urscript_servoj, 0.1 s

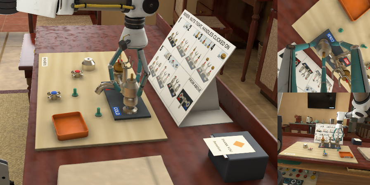R joints 59 41 -54 52 -117 86 75, 648 -379 100, 0 0 -100, -32 95 0, 64, tips 0 -38 199, 33 19 199, -33 19 199. Torso joints 435. Base. Camera 298 -1375 626, 31 83 -45, 94 -33 6
servoj([1.0307, 0.7195, -0.9458, 0.9015, -2.0405, 1.4977, 1.3103])
rq_move(162)
set_thumb([0.000, -0.038, 0.199])
set_index([0.033, 0.019, 0.199])
set_middle([-0.033, 0.019, 0.199])
set_torso([0.435])
set_base([0.000, 0.000, 0.0000])

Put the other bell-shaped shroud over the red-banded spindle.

servoj([1.0411, 0.7297, -0.9447, 0.9201, -2.0363, 1.5166, 1.3174])
rq_move(161)
set_thumb([0.000, -0.039, 0.199])
set_index([0.033, 0.020, 0.199])
set_middle([-0.033, 0.020, 0.199])
set_base([0.000, 0.000, 0.0001])
